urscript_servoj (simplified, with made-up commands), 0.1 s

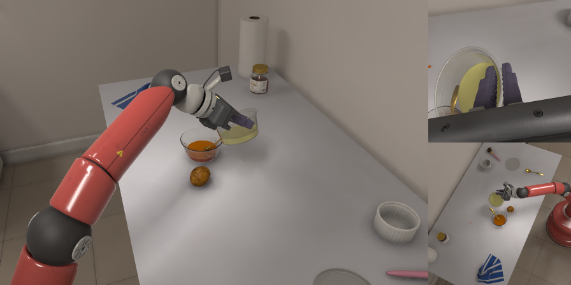R joints -25 27 21 48 -46 63 -142, 670 314 934, 82 2 -57, 8 -99 8, 10. Torso joints 174. Camera 348 -368 1409, 27 77 -58, 94 -33 0
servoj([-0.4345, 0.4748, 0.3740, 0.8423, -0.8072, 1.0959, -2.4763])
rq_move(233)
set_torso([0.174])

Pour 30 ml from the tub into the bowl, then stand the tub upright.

servoj([-0.5347, 0.4765, 0.3361, 0.8424, -0.9260, 1.1416, -2.4947])
rq_move(239)
